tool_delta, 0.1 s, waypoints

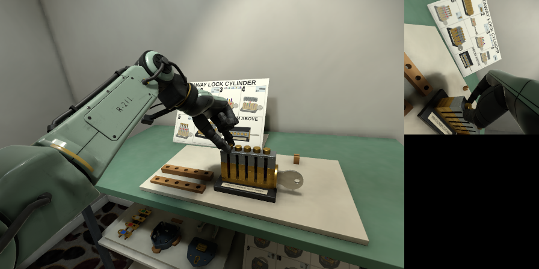R 51 213 466, 50 85 -17, 41 -7 91, 8, tips 20 35 149, 22 70 150, 8 53 77, -13 51 68. Camera 358, -4 36 93, 100 10 0

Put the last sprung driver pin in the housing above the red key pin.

R500500500500500500506t500495500i499505500m500500500r500500501
